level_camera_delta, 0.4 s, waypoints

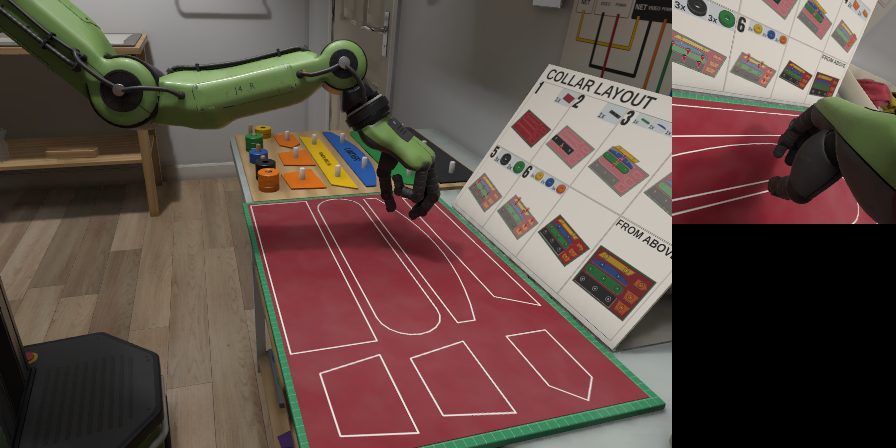R 114 313 683, 0 100 0, 92 0 -38, 22, tips 15 28 124, 24 66 126, 6 65 125, -10 40 66. Base. Camera 397, 2 45 89, 100 -3 0

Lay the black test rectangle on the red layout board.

R500500500500500500499t500500500i500500500m500500500r500500500 B506500596
